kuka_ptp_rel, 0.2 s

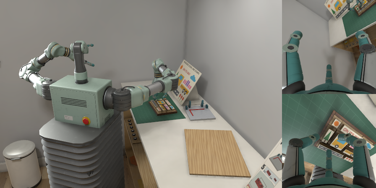R joints 90 34 -85 71 -132 116 -38, 610 -255 62, 2 -2 -100, -81 -59 0, 57, tips 0 -37 147, 31 18 147, -31 18 147. L joints 84 63 -33 140 -126 90 -99, 438 191 364, 77 -52 -37, -64 -64 -42, 142, tips 0 82 147, 71 -41 147, -71 -41 147. Torso joints 255. Base. Camera -1076 -716 846, 86 31 -40, 33 -94 -1

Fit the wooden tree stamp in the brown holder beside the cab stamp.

R: PTP_REL {A1 3.77, A2 0.53, A3 -4.52, A4 10.67, A5 -5.98, A6 3.54, A7 5.77}
R: GRIP(79.6)
R: SET_thumb({thumb_x 0.0, thumb_y -3.0, thumb_z -0.5})
R: SET_index({index_x 2.7, index_y 1.4, index_z -0.4})
R: SET_middle({middle_x -2.2, middle_y 1.5, middle_z -0.4})
